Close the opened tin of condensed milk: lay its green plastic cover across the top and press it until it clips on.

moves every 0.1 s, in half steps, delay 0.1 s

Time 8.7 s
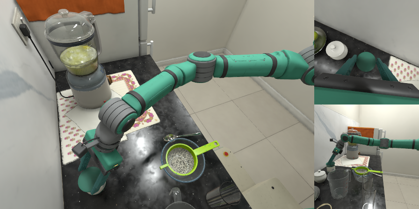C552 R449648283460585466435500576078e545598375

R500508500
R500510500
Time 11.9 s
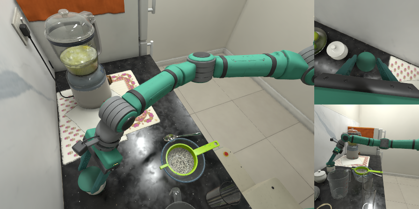C552 R449647283461585465435501576078e545599376

R500510500
R500512500
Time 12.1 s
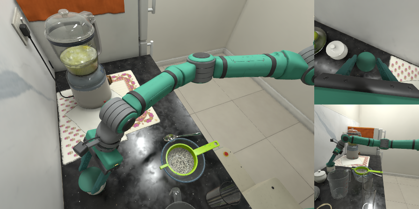C552 R449648283460585465435501576078e545599376

R500516500
R501516502
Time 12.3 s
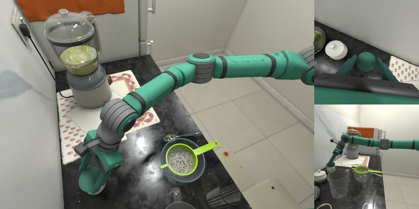C552 R449649283460585464435501576078e545600376

R501520502
R501524502502500499500
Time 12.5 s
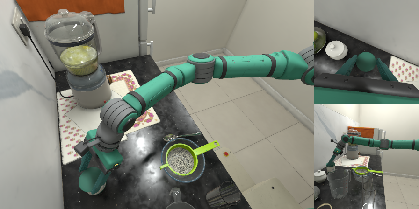C552 R449649283460584464435502576078e545600377

hold
R501524502
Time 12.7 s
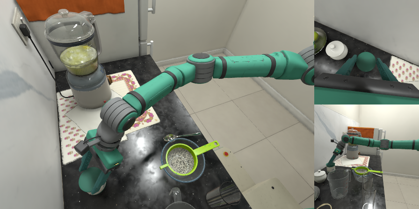C552 R449649283460584463435502576078e545601377

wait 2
R501516502
R501506502
R501500502
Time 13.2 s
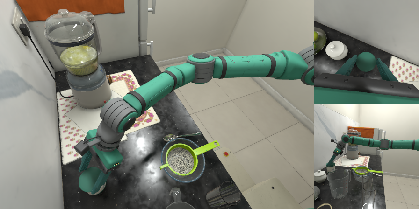C552 R449649283460584463435502576078e545601377

R501494502
R500492500
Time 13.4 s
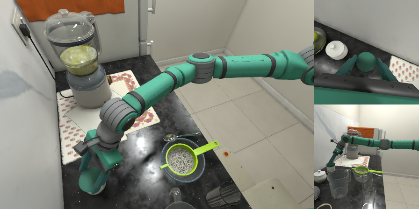C552 R449649283461585464435502576078e545600377

R500490500
hold
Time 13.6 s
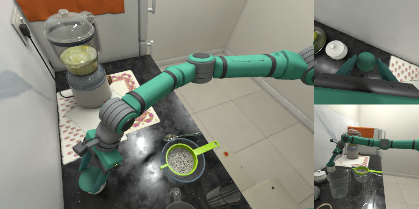C552 R449649283461585465435501576078e545600376

R500494500
hold
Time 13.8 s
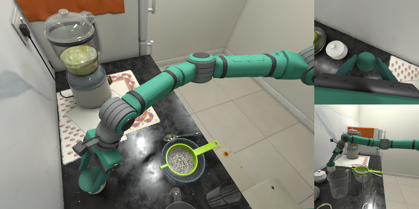C552 R449648283461585465435501576078e545599376

hold
hold
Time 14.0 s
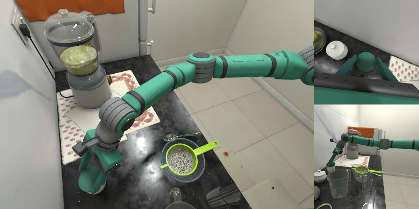C552 R449648283461585465435501576078e545599376

R500500500
R500504500
R501506502
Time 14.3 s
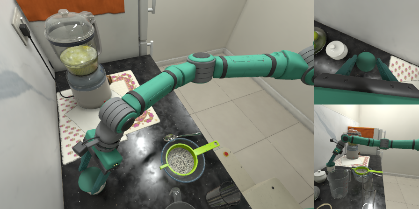C552 R449648283461585465435501576078e545599376

R501504502500500500519
hold
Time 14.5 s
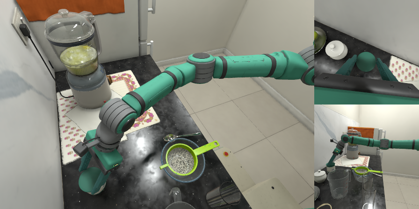C552 R449649283461585464435502576078e545600376

hold
hold
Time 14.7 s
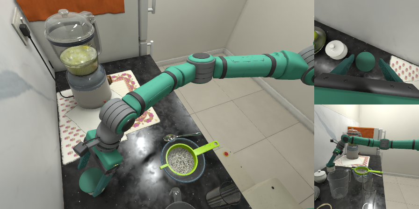C552 R449649283461585464435501576097e545600376

R501498502
R505482504
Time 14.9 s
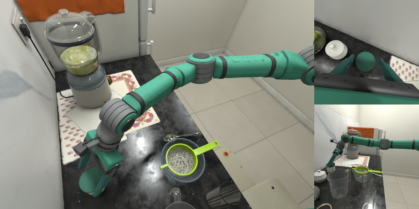C552 R449649283461585465435501576097e545600376

R508464507500500500513
R515450514
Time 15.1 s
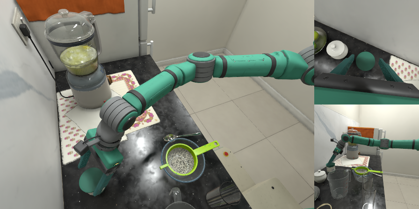C552 R449646284461585465435501576097e545599377

R521442519500500500517
R523444521
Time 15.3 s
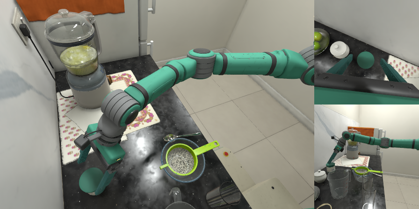C552 R451641285461585465435501576122e545597379

R521454519500498500506
R516464515
